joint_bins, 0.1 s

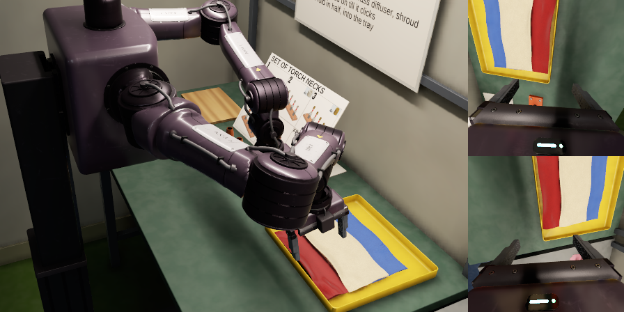R joints 98 74 -114 122 -66 -15 44, 418 -307 176, 21 0 -98, 98 0 21, 110. L joints 92 -7 -105 88 -76 -10 95, 416 -107 176, 21 1 -98, -98 -1 -21, 110. Torso joints 847. Base. Camera -146 -1018 970, 37 75 -54, 91 -42 3

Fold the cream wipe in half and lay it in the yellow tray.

done
